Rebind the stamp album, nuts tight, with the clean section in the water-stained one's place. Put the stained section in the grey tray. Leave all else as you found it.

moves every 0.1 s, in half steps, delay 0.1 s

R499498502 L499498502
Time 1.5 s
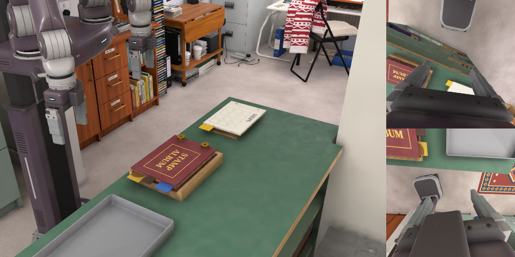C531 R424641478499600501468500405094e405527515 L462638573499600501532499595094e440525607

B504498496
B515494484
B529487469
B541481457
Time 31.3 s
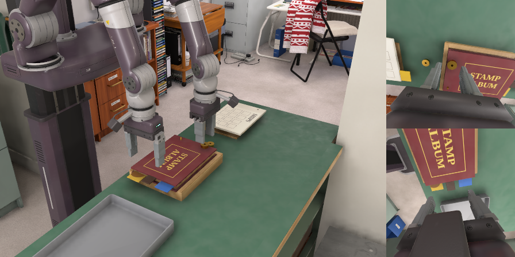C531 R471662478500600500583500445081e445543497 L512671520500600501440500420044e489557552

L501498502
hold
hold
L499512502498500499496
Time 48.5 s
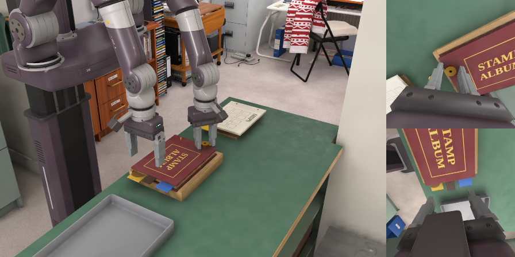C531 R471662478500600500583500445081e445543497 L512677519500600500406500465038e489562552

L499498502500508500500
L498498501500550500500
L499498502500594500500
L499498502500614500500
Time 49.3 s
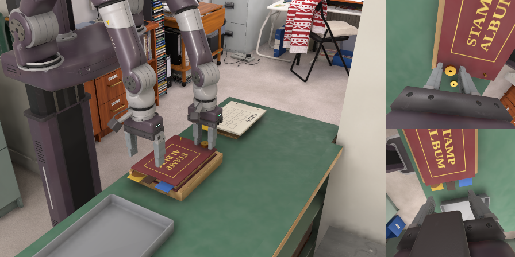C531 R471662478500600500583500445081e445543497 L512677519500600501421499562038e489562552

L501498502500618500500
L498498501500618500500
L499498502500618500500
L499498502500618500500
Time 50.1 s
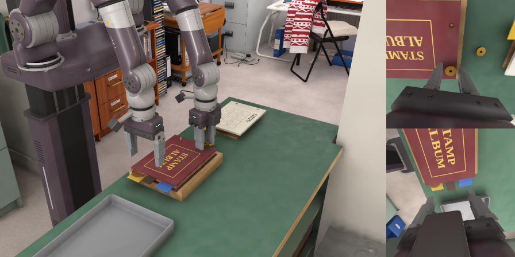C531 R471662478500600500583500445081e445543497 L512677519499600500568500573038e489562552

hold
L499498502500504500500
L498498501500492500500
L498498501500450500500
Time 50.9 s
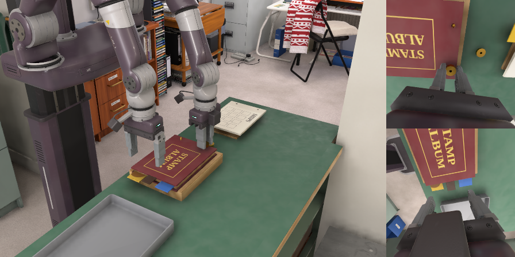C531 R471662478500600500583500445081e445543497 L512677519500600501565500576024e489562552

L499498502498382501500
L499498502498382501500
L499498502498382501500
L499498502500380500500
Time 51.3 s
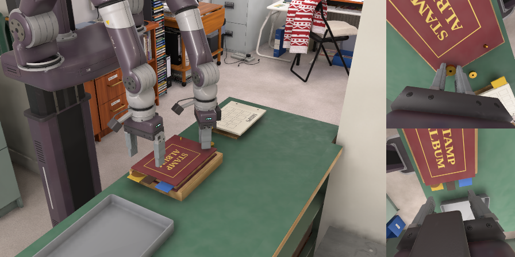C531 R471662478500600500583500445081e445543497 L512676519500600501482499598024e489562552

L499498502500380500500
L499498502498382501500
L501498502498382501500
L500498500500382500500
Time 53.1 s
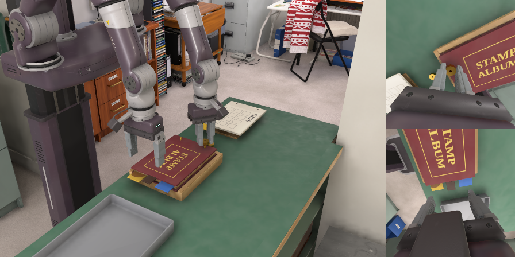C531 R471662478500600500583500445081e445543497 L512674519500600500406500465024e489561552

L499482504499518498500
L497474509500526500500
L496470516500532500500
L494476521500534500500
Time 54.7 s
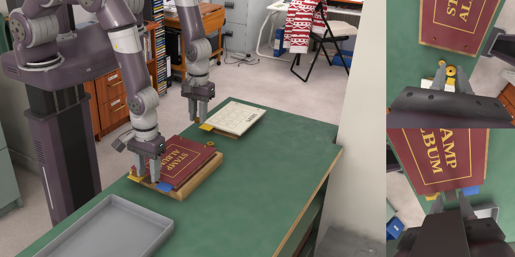C531 R472677478499600500584500445039e450555494 L507665538500600500414500550024e487546563

hold
hold
R499498502500500500461
hold
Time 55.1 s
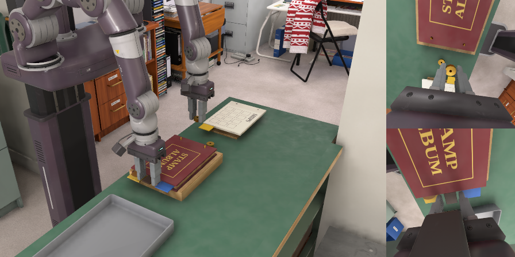C531 R472680478500600500584500445039e451557493 L507665539500600500416500555024e487545563

R498498501
hold
R498496501
R499488502
R499478502
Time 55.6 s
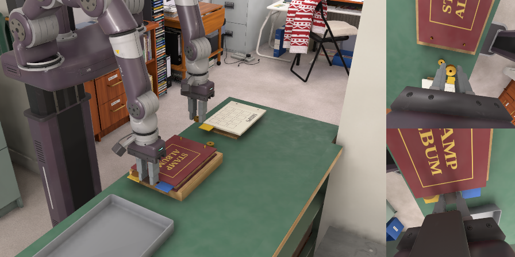C531 R472680478500600500584500445027e451557493 L507665539500600500416500555024e487545563

R498472501
R498470501
R499480502
hold
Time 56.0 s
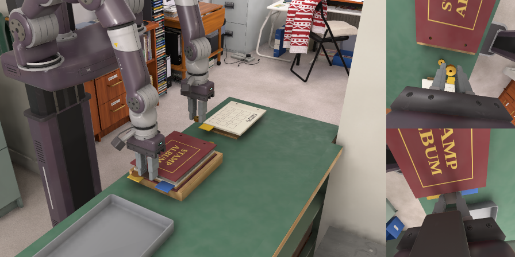C531 R472676478500600499584500445027e450553494 L507665539500600500416500555024e487545563

R501496502
hold
R501498502501502498500
R510498499501510498500
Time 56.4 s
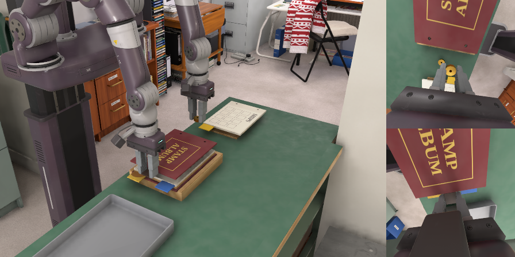C531 R472674478499600499584500445027e450552495 L507665539500600500416500555024e487545563

R519496494502520499500
R531496491502528499500
R540496488502534499500
R543498489502536499500
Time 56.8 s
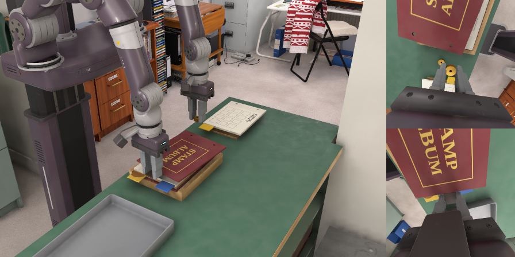C531 R476674477500600500575500434027e451554494 L507665539500600500416500555024e487545563

R543496489501538498500
R541496490499538498500
R541496490499536498500
R542496487501536498500
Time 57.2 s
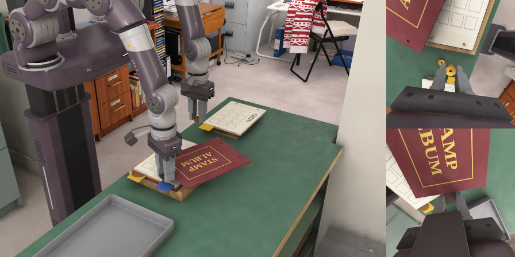C531 R485674474499600500553500415027e454557494 L507665539500600500416500555024e487545563

R542496487501536498500
R542496487501536498500
R540496488501538498500
R535496491501538498500
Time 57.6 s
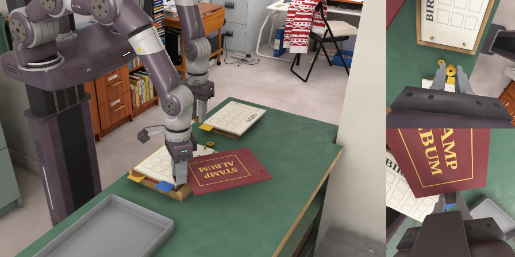C531 R493674471500600500531500405027e457562494 L507665539500600500416500555024e487545563

R531498493499536498500
R529506493499536498500
R527514494501536498500
R519526494501536498500
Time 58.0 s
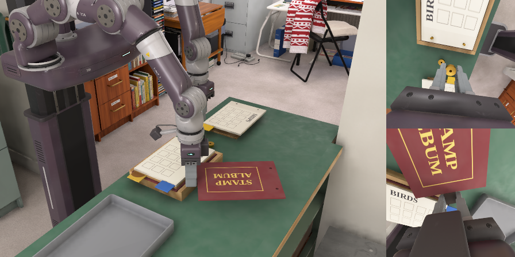C531 R502675468499600500499500400027e460567494 L507665539500600500416500555024e487545563

R510540497499532498500
R504556499499518498500
R500564500499506498500
R498554501
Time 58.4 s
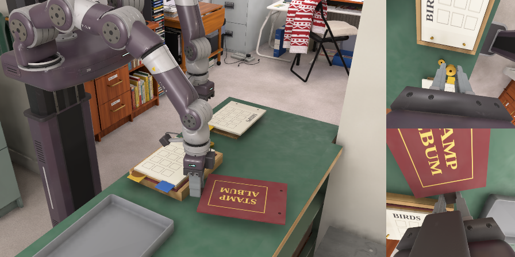C531 R505684467499600501477501403027e462578493 L507665539500600500416500555024e487545563

R498532501
R499514502
hold
hold
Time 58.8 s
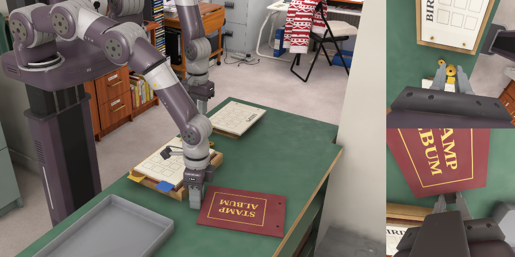C531 R505692467500600500476500403027e462585493 L507665539500600500416500555024e487545563

hold
R498498501500500500511
hold
hold
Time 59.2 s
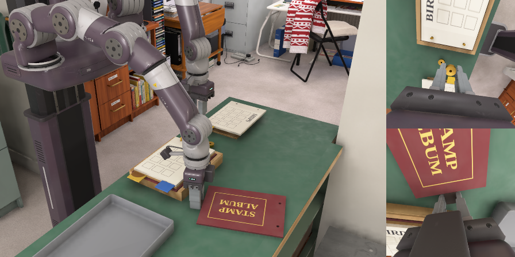C531 R505692467500600500476500403035e462586493 L507665539500600500416500555024e487545563

hold
R499494502
R499470502
R496442501
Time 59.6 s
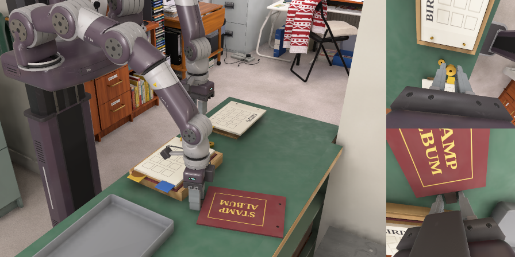C531 R505692467500600500476500403038e462585493 L507665539500600500416500555024e487545563

R494412502
R489400503500498500504
R482424503500486500500
R480460502501472502506
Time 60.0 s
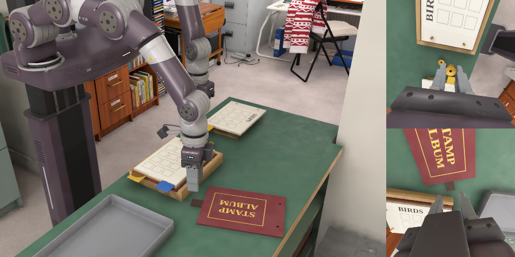C531 R504674467501600500478500402042e460570493 L507665539499600500416500555024e487545563

R480482502501464502500
R480486502498462501505
R476488503498462501500
R475488506500462500505
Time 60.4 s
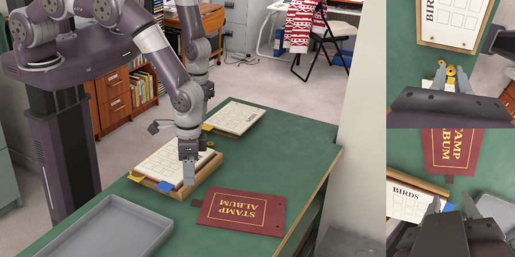C531 R499670468500600500504500400053e458563494 L507665539499600500416500555024e487545563

R472490504500462500500
R472492504500462500505
R472492504501462502500
R472490504499462502505
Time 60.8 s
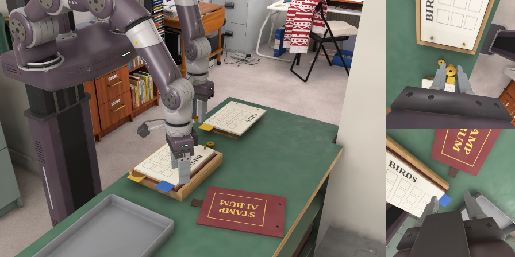C531 R494668468501600500529500404063e455558494 L507665539500600500416500555024e487545563

R472492504498462501500
R472492504500462500505
R471490502500462500500
R471492502500462500505
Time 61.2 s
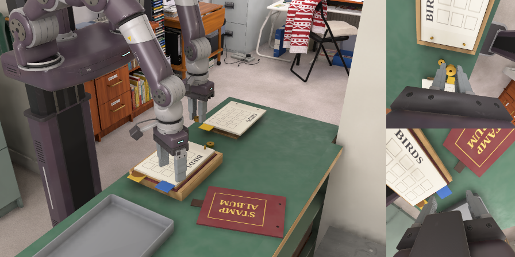C531 R488667469500600500559500419073e453554493 L507665539500600500416500555024e487545563

R474492504500462500500
R476492503500464500500
R476492505498470501500
R482494503498478501500
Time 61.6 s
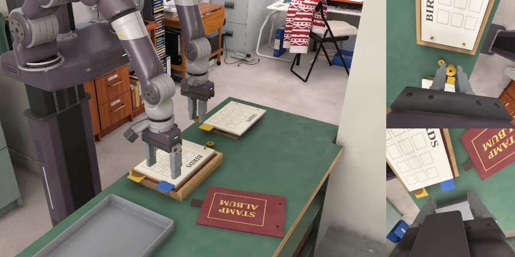C531 R482665469500600500579500438078e450551493 L507665539500600500416500555024e487545563

R490496503500488500500
R496498501500496500503
hold
hold
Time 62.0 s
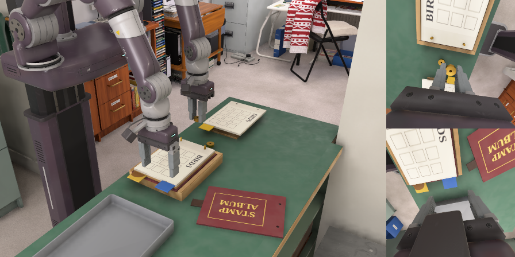C531 R481665470500600500583499445081e449550493 L507665539500600500416500555024e487545563

hold
hold
R502522508500500500484
R505548511501500502474
R505558511
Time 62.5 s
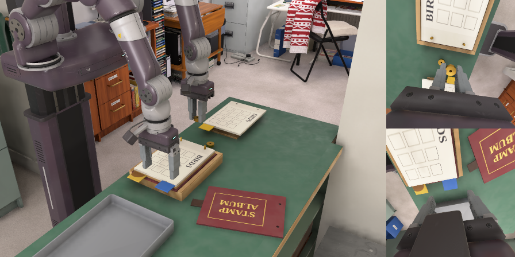C531 R481668470500600500583500445063e450551493 L507665539500600500416500555024e487545563

R505552509
R502546508499500498500
R499536504
R499520502
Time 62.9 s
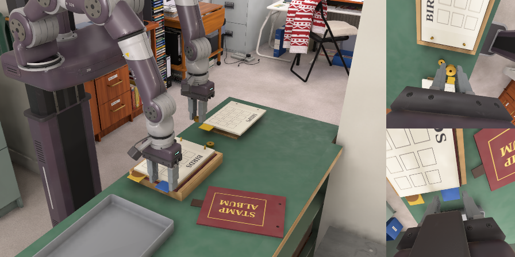C531 R482680472499600500583501445055e454561492 L507665539500600500416500555024e487545563

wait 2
R498498501500500500460
R498498501500500500460
R500498500500500500460
hold
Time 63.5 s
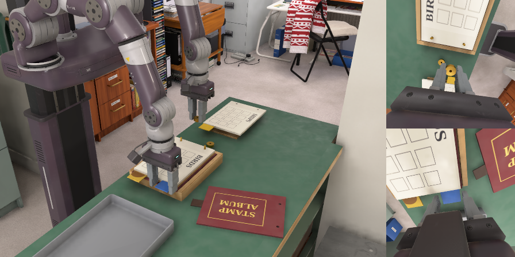C531 R482682472500600500583500445055e454563492 L507665539500600500416500555024e487545563

R499498502
hold
R499498502500500500460
R499498502500500500490
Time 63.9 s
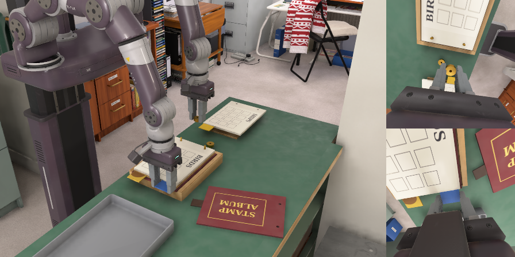C531 R482682472500600500583500445043e454563492 L507665539500600500416500555024e487545563

R499496502500500500490
R499486502500500500490
R498472501
R499464502
R499460502
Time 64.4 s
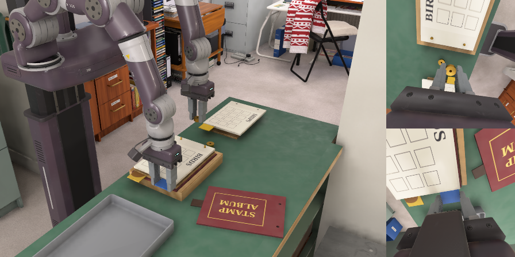C531 R482679472499600500583500445043e454561492 L507665539500600500416500555024e487545563

R499474502
hold
hold
R507496496502510499500
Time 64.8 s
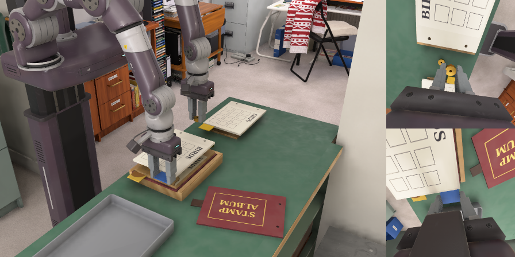C531 R482674472499600500583500445043e453557493 L507665539500600500416500555024e487545563

R514496490502520499500
R518496484502528499500
R523496480501534498500
R525496480501536498500
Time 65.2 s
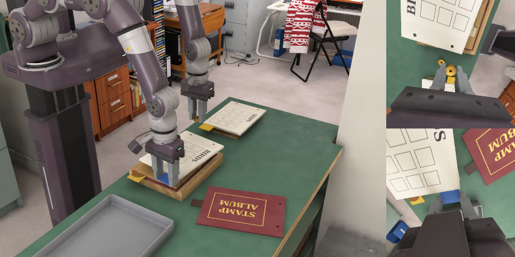C531 R484674470499600500577501436043e453559492 L507665539500600500416500555024e487545563

R525496480502536499500
R525496480502536499500
R525496480500536500500
R525496480500536500500
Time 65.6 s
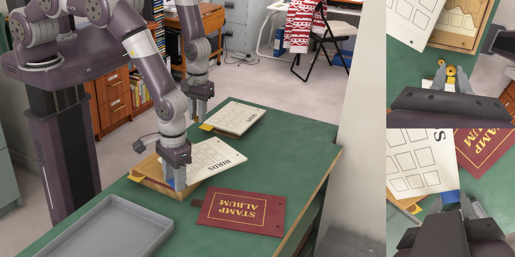C531 R491674464500600501554501416043e455562490 L507665539500600500416500555024e487545563

R525496480501536498500
R523496480501536498500
R523496480502536499500
R520498483502536499500
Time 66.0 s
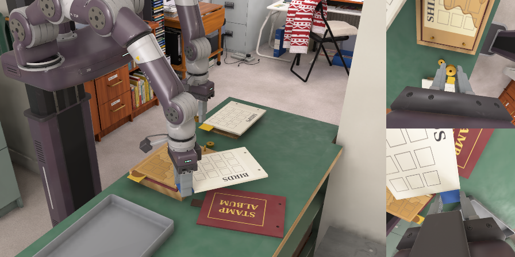C531 R496674460500600500531500405043e456567488 L507665539500600500416500555024e487545563

R515502487501536498500
R515508489499536498500
R514514490499536498500
R512522492499536498500
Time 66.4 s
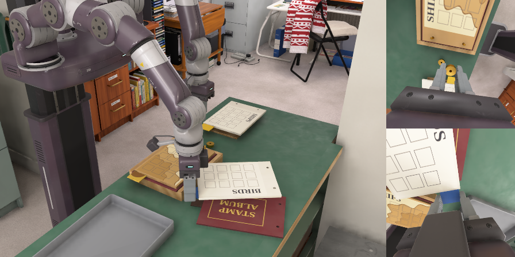C531 R500675456499600501503501400043e458573487 L507665539500600500416500555024e487545563

R505530496501534498500
R502546499501520498500
R500560500
R499552502499500498500
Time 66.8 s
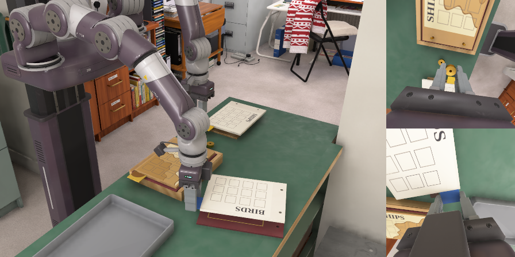C531 R502683454499600501477501403043e458581486 L507665539500600500416500555024e487545563

R499532502
R499512502
R499502502 L499498502
hold
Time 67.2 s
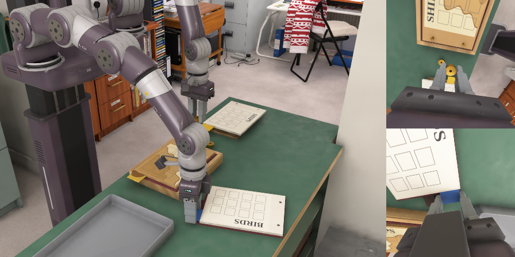C531 R502691454500600500476500403043e459589486 L507665539500600500416500555024e487545563

hold
R499498502499500498511
hold
hold
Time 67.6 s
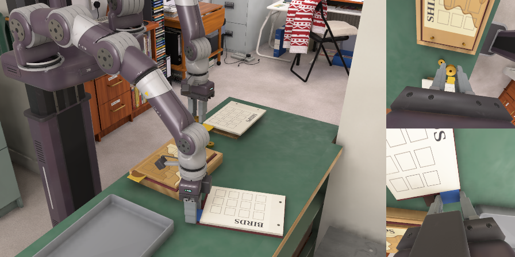C531 R502691454500600500476500403048e459589486 L507665539500600500416500555024e487545563

R498498501500500500500
R498482501
R499456502
R495426506
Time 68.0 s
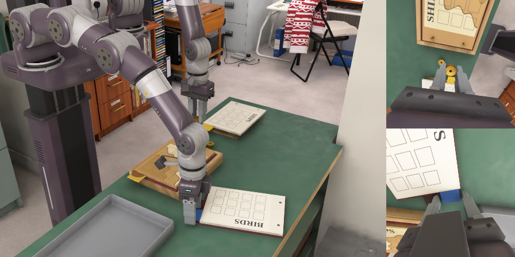C531 R502690454500600500476500403054e459588486 L507665539500600500416500555024e487545563

R488406510
R479414515500492500503
R472448519501478502500
R465476523501466502500
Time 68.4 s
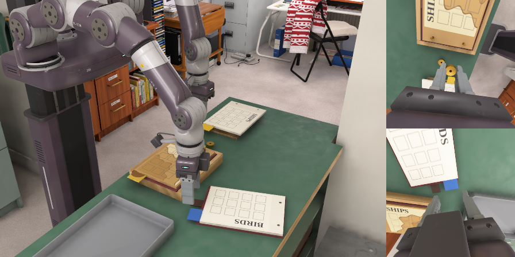C531 R500673456501600500479500402057e457570487 L507665539499600500416500555024e487545563

R461490529501462502500
R455494532500462500506
R452494533500462500500
R450492534501462502503
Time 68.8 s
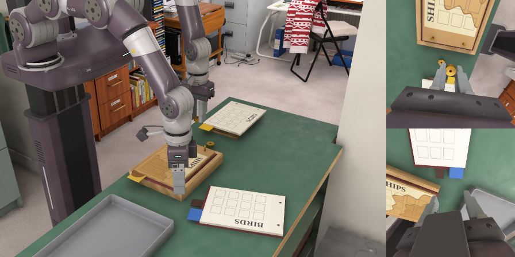C531 R494670460500600500502500400064e454561489 L507665539499600500416500555024e487545563

R452492533501462502500
R454494533500462500503
R453494531498462501500
R453494531499462502503
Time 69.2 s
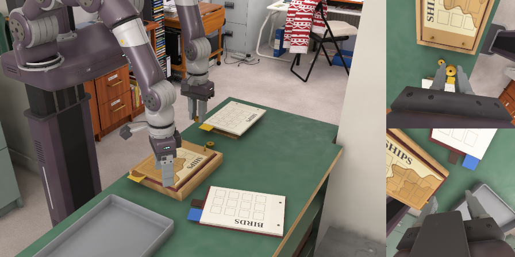C531 R482669468501600500533500406069e450554492 L507665539500600500416500555024e487545563

R454494533501462502500
R452494533500464500503
R452494533500464500500
R454494533501462502503
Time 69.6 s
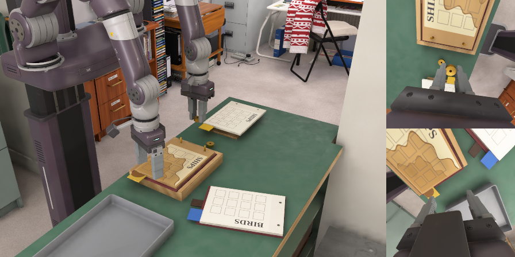C531 R472668475500600500559500419075e446548494 L507665539499600500416500555024e487545563

R454494533501462502500
R459494529500466500500
R467494522500474500500
R477496515501484502500
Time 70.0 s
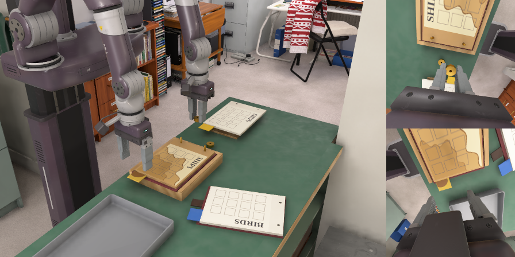C531 R463667482500600500579500438078e443544497 L507665539500600500416500555024e487545563

R488498508501492502500
R497500503500498500500
hold
R499498502
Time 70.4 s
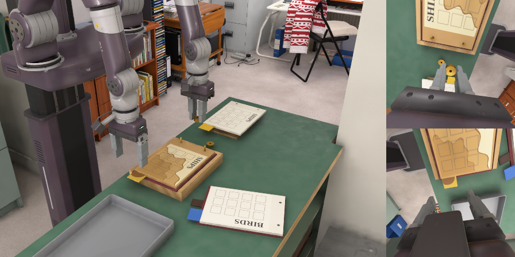C531 R460666483500600500583500445078e442543497 L507665539500600500416500555024e487545563

R500512506500500500486
R505536511
R508552512500500500485
R507554510
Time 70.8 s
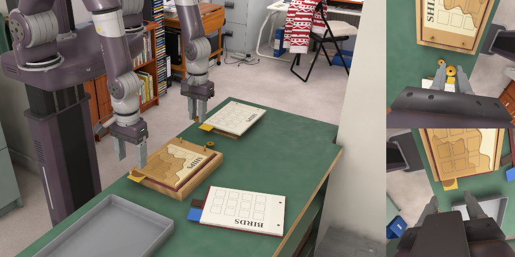C531 R461670484500600500583500445064e444546497 L507665539500600500416500555024e487545563

R502548508
R499542504
R499528502
R499512502
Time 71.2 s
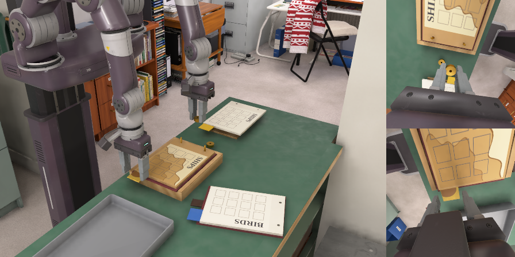C531 R462681486500600501583501445055e449556495 L507665539500600500416500555024e487545563

hold
hold
R498498501498500501460
R498498501500500500460
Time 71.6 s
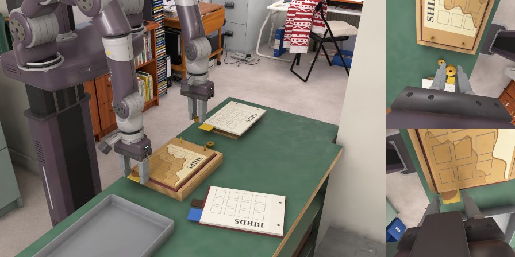C531 R462683486500600500583500445055e449557495 L507665539500600500416500555024e487545563

R501498502500500500460
R501498502500500500490
R499490502500500500490
R499476502500500500490
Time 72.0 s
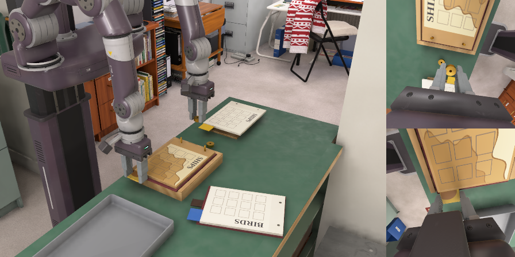C531 R462683486500600500583500445043e450557495 L507665539500600500416500555024e487545563

R501460502
R499452502
R499460502
R499480502
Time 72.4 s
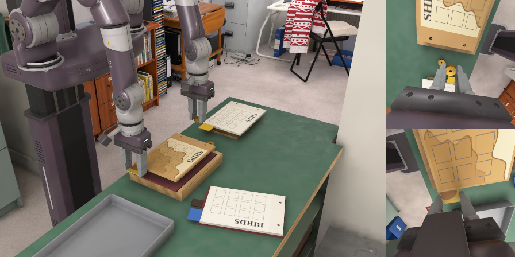C531 R462678486499600500583500445043e447551497 L507665539500600500416500555024e487545563

hold
hold
R498498501501500498500
hold
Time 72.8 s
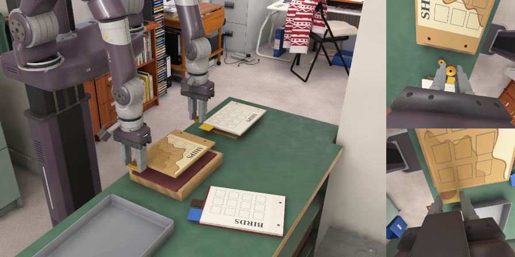C531 R462674486499600500583501445043e447549497 L507665539500600500416500555024e487545563

R493496490
R482496468
R468498443
R455498422
